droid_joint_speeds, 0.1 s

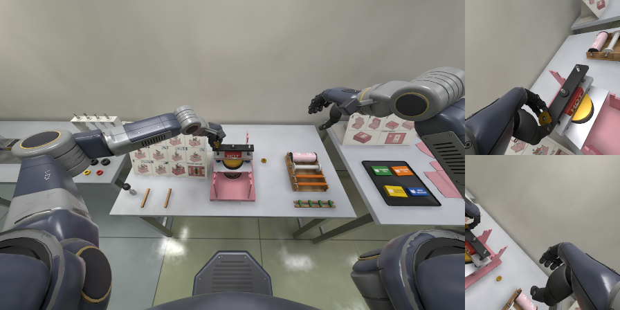R joints 74 82 -63 112 75 -69 20, 502 -270 1195, 24 7 -97, 93 25 25, 49, tips 15 15 124, 21 79 126, 4 79 126, -12 79 122, -27 81 109. L joints 33 82 -97 87 63 -52 36, 570 74 996, -2 0 -100, -89 45 2, 19, tips 16 -30 124, 24 -65 126, 4 -63 125, -10 -40 59, -21 -40 54. Torso joints 657. Base. Head 0 52. Camera 109 -1 1511, 61 0 -79, 0 -100 0

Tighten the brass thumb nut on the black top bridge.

[0.00, 0.00, 0.00, 0.00, 0.00, 0.00, 0.00, 0.49, 0.000, 0.000, 0.000, 0.000, 0.000, 0.000, 0.000, 0.000, 0.000, 0.000, 0.000, 0.000, 0.000, 0.000, 0.000, 0.04, -0.16, 0.25, -0.48, 1.37, 0.02, -2.55, 0.96, 0.000, 0.000, 0.000, 0.000, 0.000, 0.000, 0.000, 0.000, 0.000, 0.000, 0.000, 0.000, 0.000, 0.000, 0.000, 0.000, 0.000, 0.000, 0.00, 0.00, 0.00]
